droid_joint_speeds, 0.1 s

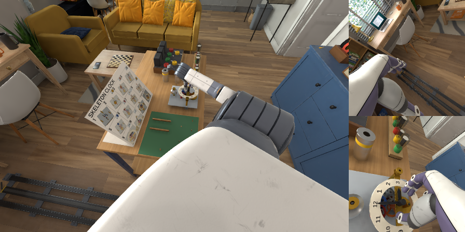R joints 1 51 2 86 14 -86 86, 431 -634 116, 1 0 -100, 2 -100 0, 43, tips 15 18 125, 24 75 125, 7 76 125, -10 41 66, -21 39 60. L joints 95 43 -68 113 68 -98 64, 539 151 493, 0 0 -100, -100 0 0, 96, tips 15 12 123, 21 -106 124, 4 -106 125, -13 -107 122, -28 -104 102. Torso joints 836. Base. Head -52 55. Camera 95 -57 737, 36 -45 -82, -78 -62 0

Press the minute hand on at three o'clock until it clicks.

[-0.14, -0.02, 0.05, 0.27, -0.02, -0.17, 0.10, 0.56, 0.000, 0.000, 0.000, 0.000, 0.000, 0.000, 0.000, 0.000, 0.000, 0.000, 0.000, 0.000, 0.000, 0.000, 0.000, 0.00, 0.00, 0.00, 0.00, 0.00, 0.00, 0.00, 0.00, 0.000, 0.000, 0.000, 0.000, 0.000, 0.000, 0.000, 0.000, 0.000, 0.000, 0.000, 0.000, 0.000, 0.000, 0.000, 0.000, 0.000, 0.000, 0.00, 0.00, 0.00]
